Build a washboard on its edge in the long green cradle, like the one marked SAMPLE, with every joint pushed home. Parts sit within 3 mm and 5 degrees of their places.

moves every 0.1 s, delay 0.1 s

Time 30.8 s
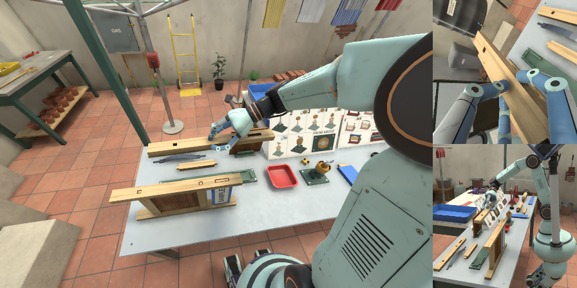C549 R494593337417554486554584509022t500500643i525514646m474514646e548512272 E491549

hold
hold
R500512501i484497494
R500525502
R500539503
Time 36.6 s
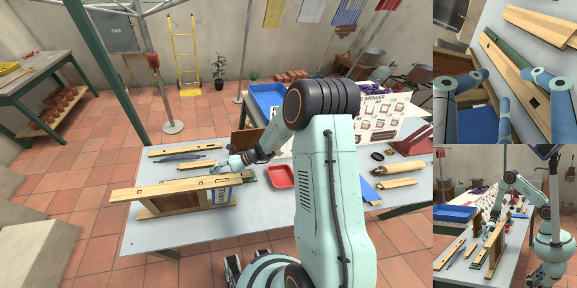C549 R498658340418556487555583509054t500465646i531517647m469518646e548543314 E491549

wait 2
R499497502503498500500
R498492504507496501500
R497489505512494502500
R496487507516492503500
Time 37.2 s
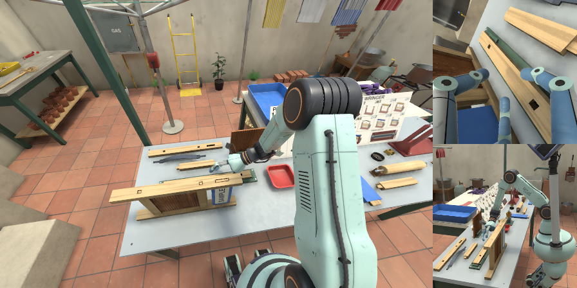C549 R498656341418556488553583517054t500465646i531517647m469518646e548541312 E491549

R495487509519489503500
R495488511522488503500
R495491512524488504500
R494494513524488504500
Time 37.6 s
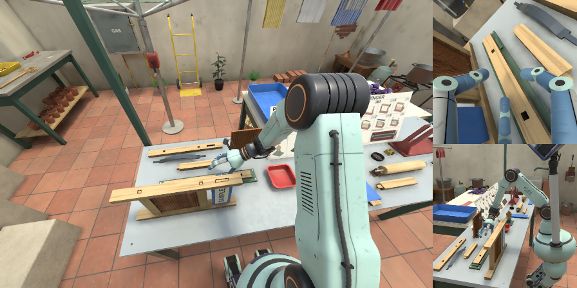C549 R496651345417555491544575549054t500465646i531517647m469518646e547539311 E491549

R494497513524487503500
R494498512524487503500
R494500512524488503500
R495502512524488503500
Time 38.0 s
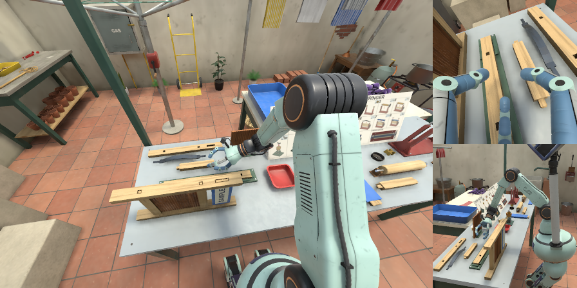C549 R493649351416554494528553580054t500465646i531517647m469517646e546540312 E491549

R495503511523488503500
R494504511523488503500
R494504511524488502500
R494504512524488502500
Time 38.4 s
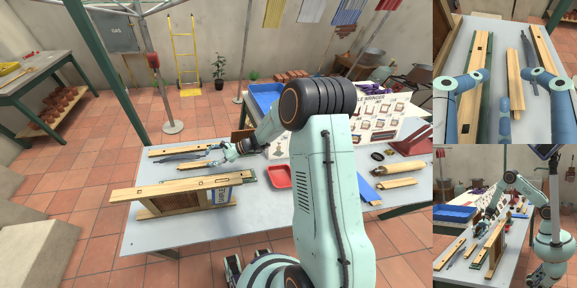C549 R490651356414551497510522597054t500465646i531517647m469517646e545544314 E491549

R494504512524487502500
R494504511524488502500
R495506510523489503500
R495508511523489503500
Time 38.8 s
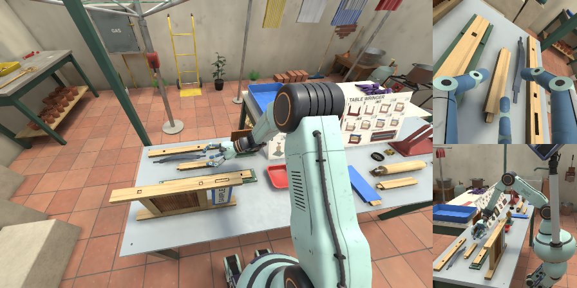C549 R488653361413549499491486599054t500465646i531517647m469517646e544548317 E491549

R496510509520490502500
R497509507515492501500
R499508505511495500500
R500506504507497500500
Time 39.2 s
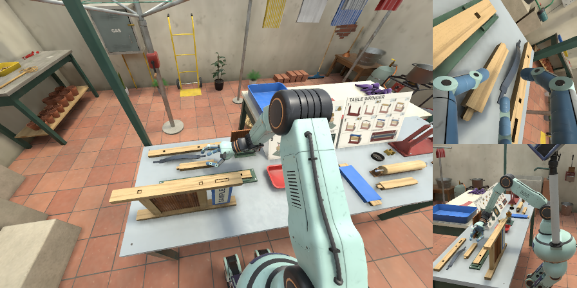C549 R486656365412547499478460589054t500465646i531517647m469517646e544553320 E491549

hold
R500501500501500500500
hold
hold
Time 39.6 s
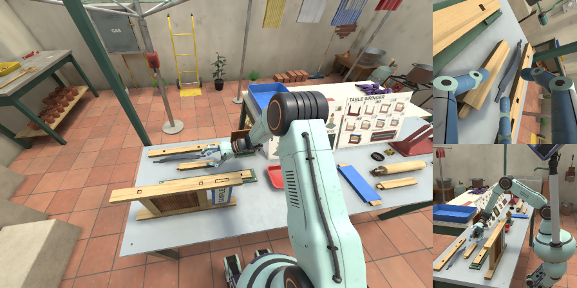C549 R486658365412547500477456587054t500465646i531517647m469517646e544554321 E491549

R496507499
R493514497
R493517497
R495515498
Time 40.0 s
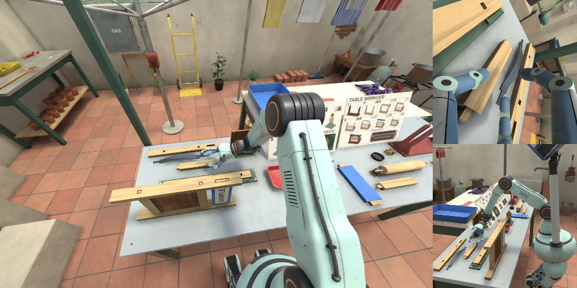C549 R484661364412547500477456587054t500465646i531517647m469517646e543557322 E491549

R497514499
R499514499500499499500
R500512500
R500510500500500500500t500504500i495498500m504498500
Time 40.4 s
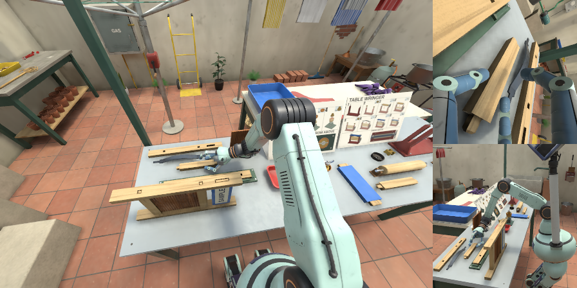C549 R483668364412548499476456587054t500465646i531517647m469517646e542561324 E491549

R500507500
R500503500t500504500i495497500m504498500
R500501500t500504500i496497500m504498500
R500501500t500504500i496497500m504498500
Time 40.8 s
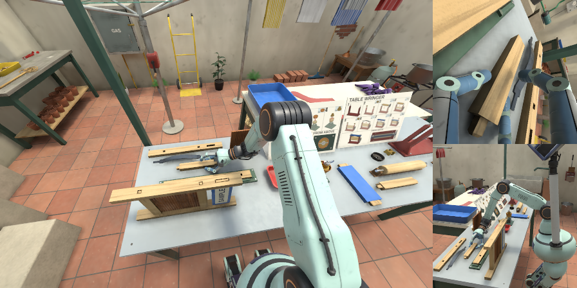C549 R483670364412547500476456587045t500469646i526515647m473515646e542563325 E491549

Rt500504500i495497500m504498500
Rt500504500i495497500m504498500
Rt500501500i495497500m504498500
Rt500499500i495497500m499500500
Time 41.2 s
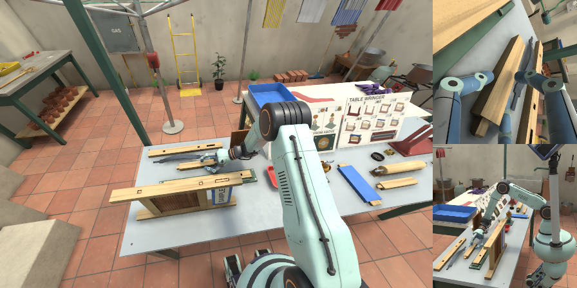C549 R483670364412547500476456587036t500473647i520512647m477514647e542563325 E491549

Ri495497500m499500500
Ri495497500
Ri495497500
Ri495497500
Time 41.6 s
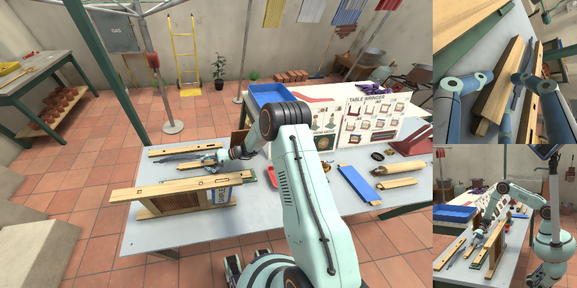C549 R483670364412547500476456587033t500472647i515509647m476514647e542563325 E491549

Ri495497500
Ri495497500
Ri495497500
Ri495497499
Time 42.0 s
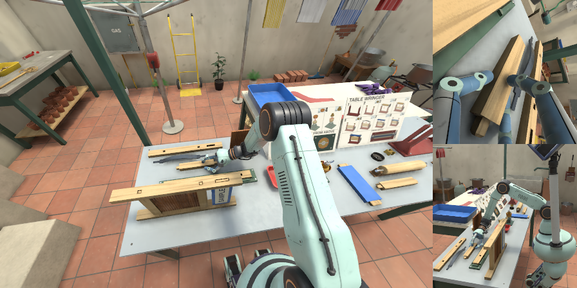C549 R483670364412547500476456587028t500472646i509505647m476514647e542563325 E491549

Rt500501500i498499499m502499500
Rt500509497i489494493m512493495
Rt500514495i484491489m517490492
Rt500511496i487492491m514491493
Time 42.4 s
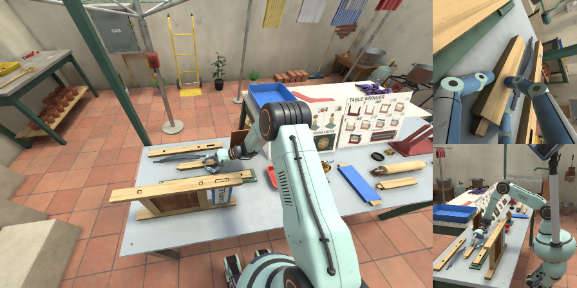C549 R483670364412547500476456587022t500474646i506503646m479513646e542563325 E491549

Rt500512495i485491489m516490492
Rt500514494i482490487m519489491
Rt500515494m519489490
Ri482489486m520489490
R500497500t500515494i481489486
R500493500500500500500t500516493i481489485m521488489
R500490500500500503500
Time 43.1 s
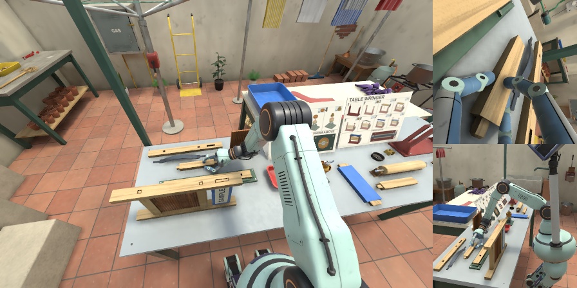C549 R483669364412547500476456587021t500475646i505503645m479512646e542562325 E491549

R501486500500500507500t500517493i481489485m522488488
R502480500500500510500i481489485m521487488
R503475500498500512500t500517492
R500475496493502506500t500518492i480490485m519486489
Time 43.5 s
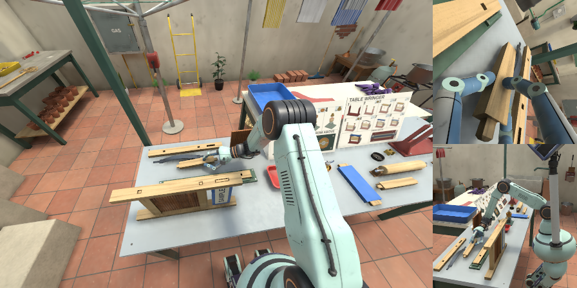C549 R484662364407537500481454587018t500475646i504501645m482513645e543561325 E491549

R496477492488504497500t500519491i479489484m520485488
R492477490484505490500t500520490i477489482m522484486
R490477491481506486500
R488477493479506483500
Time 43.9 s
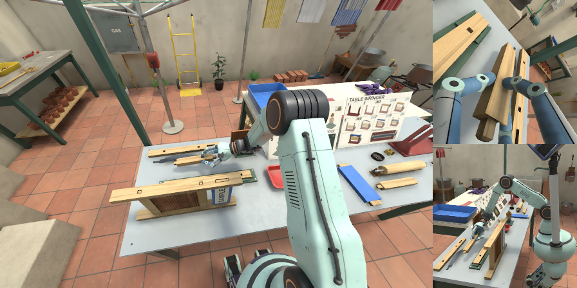C549 R481651360411545498486477596018t500476645i504502644m481512645e541548317 E491549

R487476494479507482500
R485476495480508481500
R484476495481508481500
R484478495482509481500
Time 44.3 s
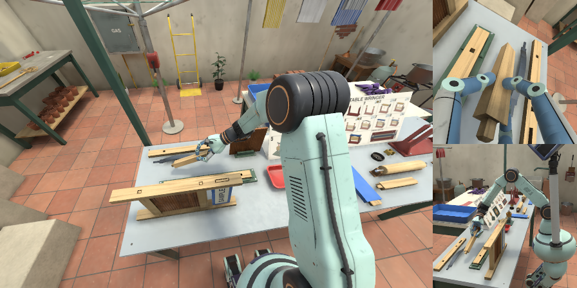C549 R475641358426566490495510599018t500476645i504502644m481513645e536536306 E491549

R484479494483511480500i478489483m522483486
R484479492485512479500
R484480490487512478500
R484481489488513478500
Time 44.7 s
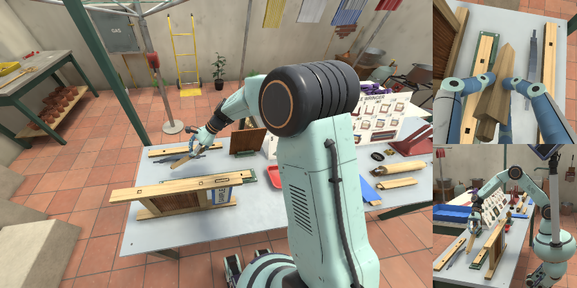C549 R469633354447583484517529594018t500476645i504502644m481512645e529531299 E491549

R484482488489514478500
R484483487490514477500
R484484486492514476500
R485486485494515477500
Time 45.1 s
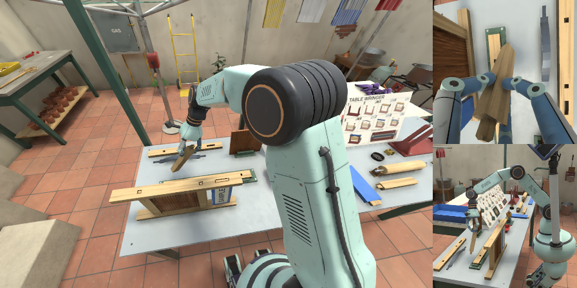C549 R463626348474594479546531583018t500476645i504502644m481512645e521530295 E491549

R486488484495515477500
R487492483496515477500
R487496482497514477500i479489484m521482486
R488499484499512480500
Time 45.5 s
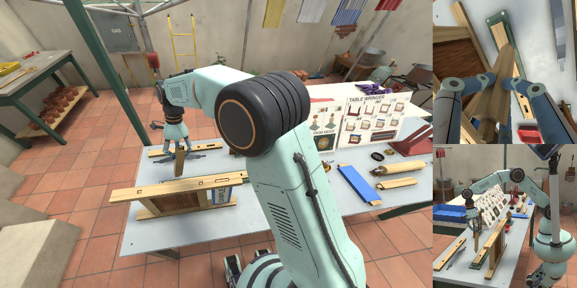C549 R458622341503597476571515569018t500476645i504502644m481512645e511535294 E491549

R491502487500510484500
R495502490499507489500
R497502493499504493500
R498501497500502497500
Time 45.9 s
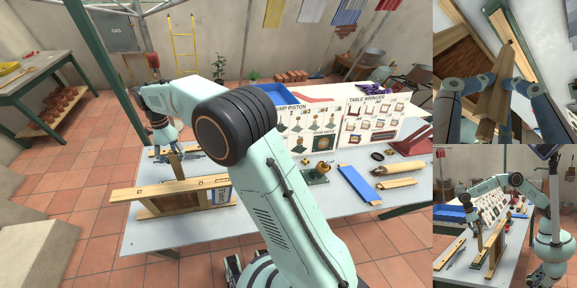C549 R456622337518595475580501561018t500476645i503501645m481512645e504539294 E491549

R499501499500501499500
hold
hold
R501502500500502501500
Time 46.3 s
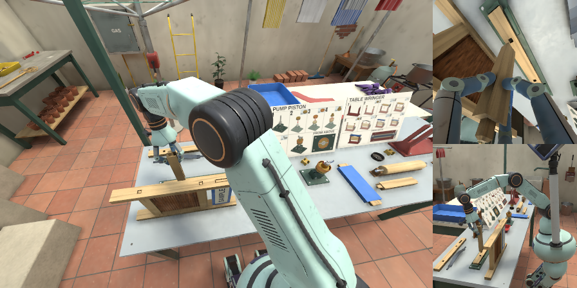C549 R456623336519595475580500560018t500476645i503501644m481512645e504540294 E491549

R501505501501504502500
R501506501502505503500
R501506501502505503500
R502506501501504503500
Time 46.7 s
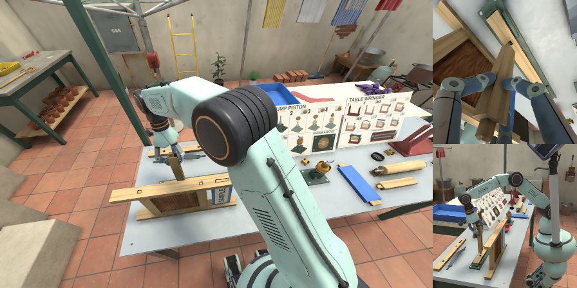C549 R456625337514596476584502554018t500476645i503501644m481512645e506538294 E491549

R501506501501502502500
R500506500
R499507500
R500507500
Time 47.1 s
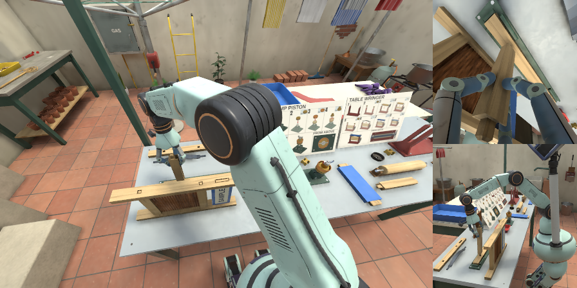C549 R456628337512596476585503553018t500476645i503501644m481512645e506538294 E491549

R500507500
R500508500t500521490i480490485m521482486
R500509500
R500508500
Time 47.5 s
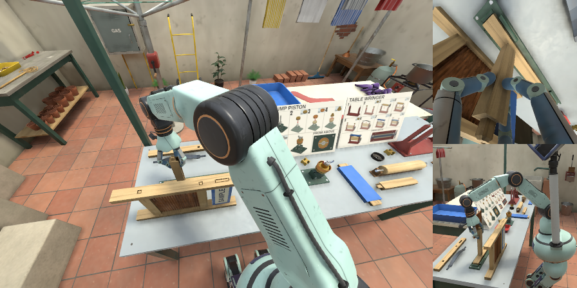C549 R456631337512596476585503553018t500476645i503502645m481512645e506539294 E491549

R500506500
R500504500
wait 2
R500501500t500511495i490494493m511490494
R500500500t500499500i499500500m501500500
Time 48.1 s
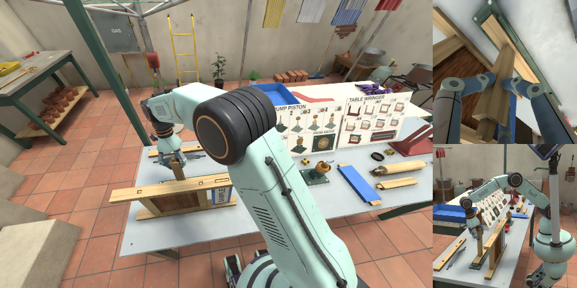C549 R456633337512596476585503553018t500476645i503502645m481512645e505539295 E491549

R500499500t500498500i502501500m498501500
R500498500t500497500i503502500m497502500
Rt500491500i514509500m492504500
R500497500t500488501i523514501m490505501
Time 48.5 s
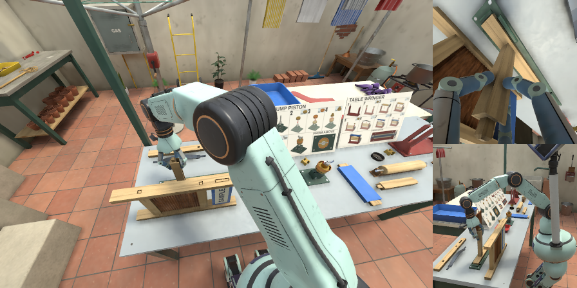C549 R456633337512596476585503553025t500472645i506503645m478514645e505539295 E491549

R499494501t500492501m491505501
R498490502t500500501i513507501m498501501
R498487503t500505501i505503501m502499501
R499485504t500505500m503498500
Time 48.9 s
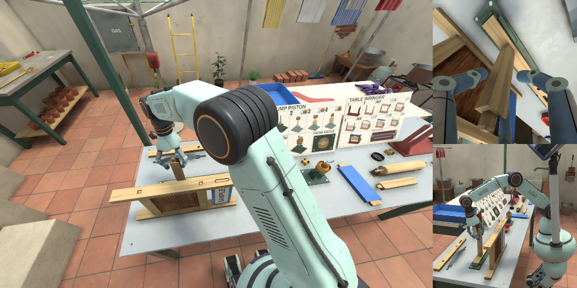C549 R456629338512596476585503553052t500464647i527515646m470518646e506539294 E491549

R498480505
R497477505
R498479504
R499485503
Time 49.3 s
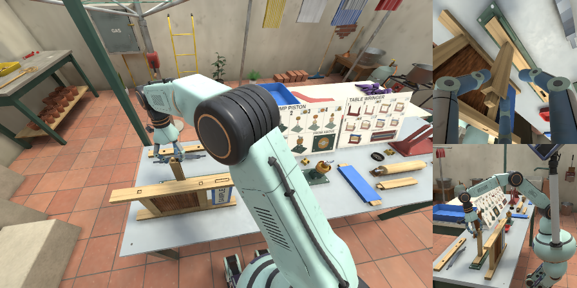C549 R455621340511596476585503553049t500468647i528516647m472516646e506538294 E491549

R499492502
hold
hold
hold
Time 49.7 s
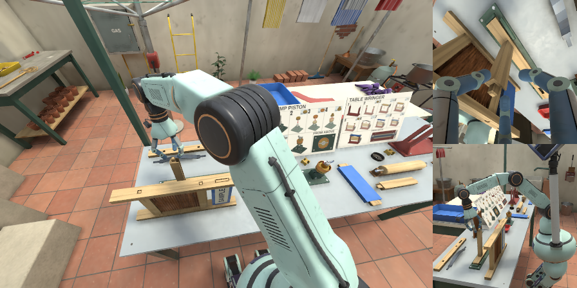C549 R454618340512596476585503553049t500468646i528516647m472516646e506538294 E491549

E491501
E468503
E435507
E408510
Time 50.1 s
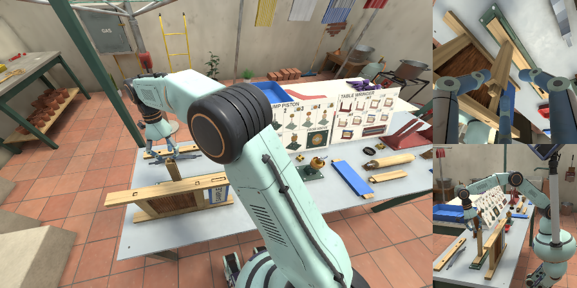C549 R442618335514596478578503562049t500468646i528516647m472516646e499538295 E485549

E397511
E408510
E436506
hold
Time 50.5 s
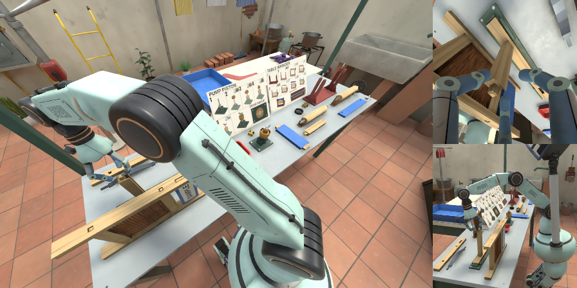C552 R407617306522596485548503587049t500468646i528516647m472516646e474537290 E462552

hold
hold
hold
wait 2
R508491504498497500500t500497500i503501500m498501500
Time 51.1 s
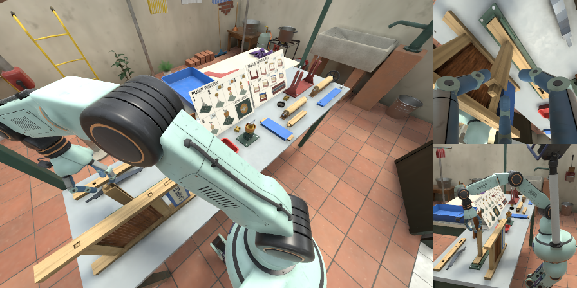C552 R403617301522596486544503590049t500468646i528516647m472516646e471537289 E459552

R517482508495493500500
R528476513492488500500m498501500
R537475517490484499500i501501500
R546477520488480498500
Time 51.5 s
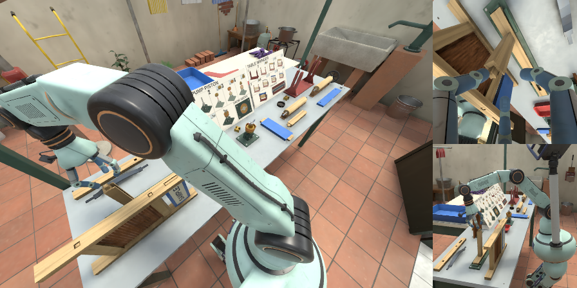C552 R412609305524595481532511594054t500465647i531517647m470517646e479531292 E459552

R552482522487477497500
R555490524486476497500
R556498525486476497500
R557504526486476496500
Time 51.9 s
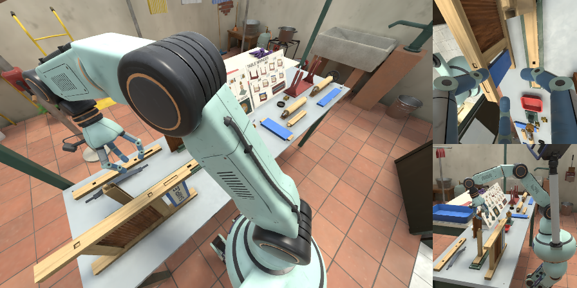C552 R434602315534590472500529596054t500465647i531518647m470517646e490524296 E459552

R557508525485476496500
R556510525485476496500
R556511524485476496500
R556512524485476496500
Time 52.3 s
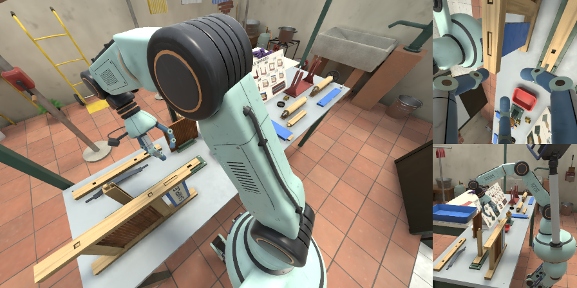C552 R459606325548581468470550581054t500465647i531518647m470517646e496522300 E459552

R556513524485476496500
R555513525485476496500
R555513524485476496500
R555513524484477496500
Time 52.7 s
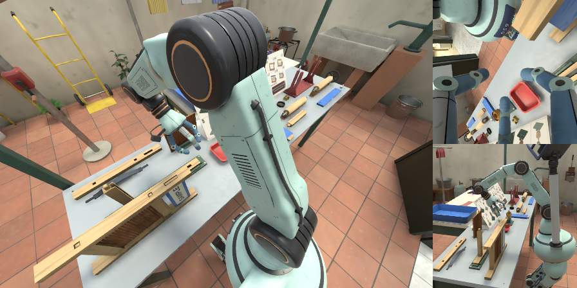C552 R483611335563572470449567553054t500465647i531518647m470517646e500522304 E459552

R555513524484477496500
R553513524484477496500
R553513523484477496500
R553512524484477496500
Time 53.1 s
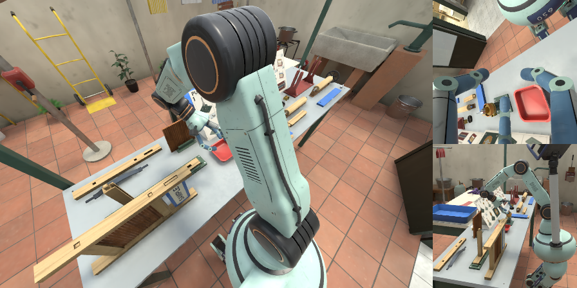C552 R507616346575562476440579516054t500465647i531518647m470517646e504523308 E459552

R552511524484477496500
R552510524483477495500
R553510525483477495500
R553510525483478495500
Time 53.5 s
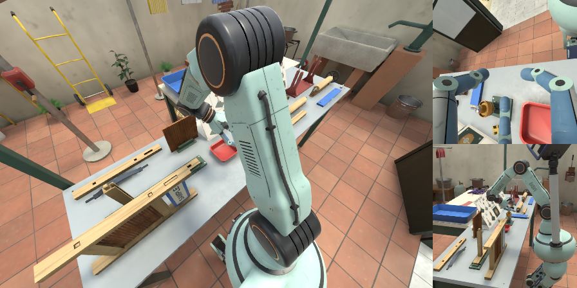C552 R530620356584553488446581476054t500465647i531518647m470517646e508524313 E459552

R553509525482478495500
R550508525482478495500
R549508524482479495500
R549509525482478495500
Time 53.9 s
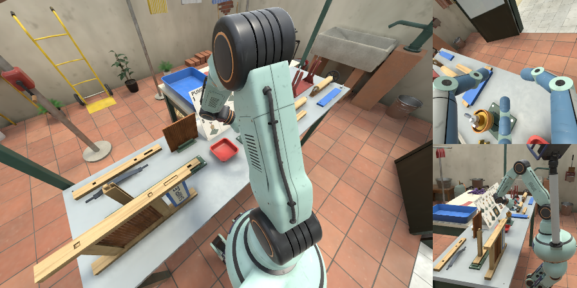C552 R550623366589546500461574445054t500465647i531518647m470517646e512525317 E459552

R547510526482478495500
R546510526482479495500
R545510527481479494500
R543512529481479493500
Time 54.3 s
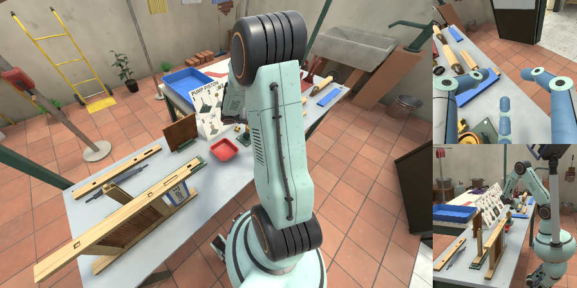C552 R573627378589542516490553416054t500465647i531518647m470517646e522527324 E459552

R541513530482479493500
R540514531482479494500
R540515532482479493500
R538516532483479493500
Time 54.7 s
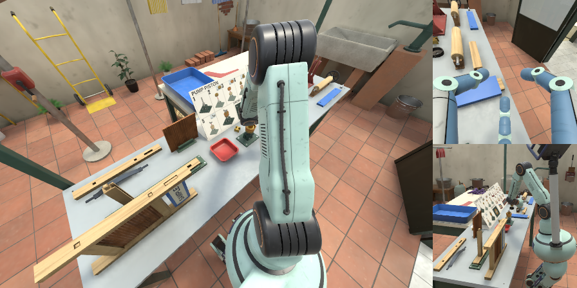C552 R589632390587540529518530406054t500465647i531518647m470517646e530531330 E459552

R536518533483478493500
R535520535482478492500
R534521536483478491500
R533522537483478491500
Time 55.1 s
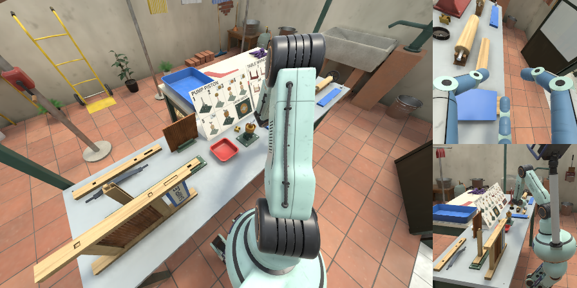C552 R606641407579541546551498414054t500465647i531518647m470517646e544540339 E459552

R531522536484479491500
R530523534484479491500
R528522533485479491500
R524519528487482492500
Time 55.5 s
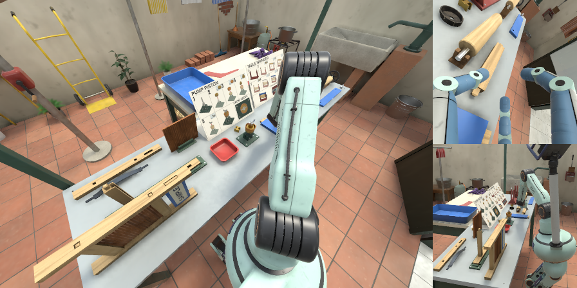C552 R619650422569544558572471437054t500465647i531518647m470517646e556551344 E459552

R519516521490485494500
R513512515493489495500
R508508509495493497500
R504504505
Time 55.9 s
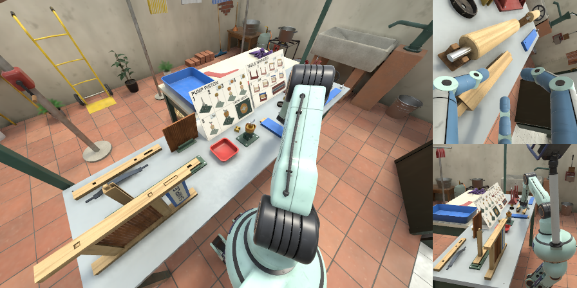C552 R626656430562546563578458455054t500465647i531518647m470517646e562556346 E459552

R501502501499498500500
R500501500500499500500
hold
R500501501
